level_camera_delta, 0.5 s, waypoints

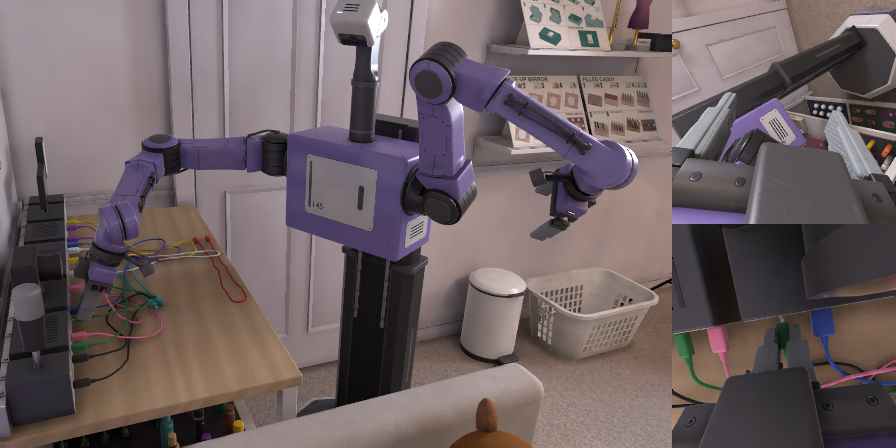R -492 625 1044, -36 92 -17, -42 0 91, 12. L 440 371 1093, -18 67 72, -21 69 -70, 94. Base. Camera 675, 2 36 93, 100 -5 0

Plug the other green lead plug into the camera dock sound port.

R486502494500500500488 L499500499 B500500500
